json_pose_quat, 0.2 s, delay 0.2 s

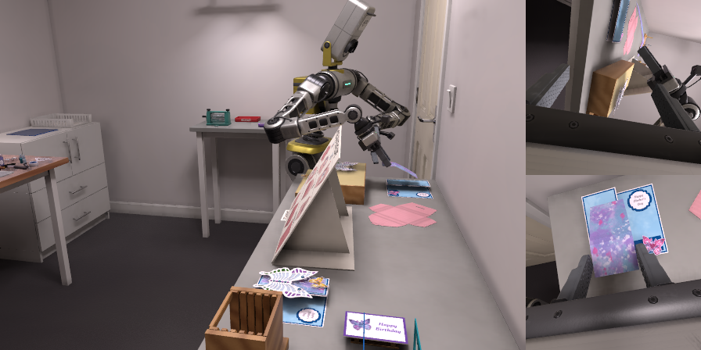R 400 -393 101, 57 17 -80, 28 -96 0, 58. L 305 -179 91, 39 -85 -34, 9 -33 94, 110. Base. Camera 757 -1913 488, -48 83 -28, 87 49 -2
{"right": {"position": [0.400, -0.393, 0.101], "rotation": [0.043, -0.940, -0.136, -0.311], "gripper": 0.058}, "left": {"position": [0.305, -0.179, 0.091], "rotation": [0.557, 0.805, 0.153, 0.137], "gripper": 0.110}, "base": [0.000, 0.000, 0.000]}

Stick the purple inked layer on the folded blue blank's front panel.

{"right": {"position": [0.419, -0.372, 0.088], "rotation": [0.044, -0.939, -0.138, -0.312], "gripper": 0.055}}
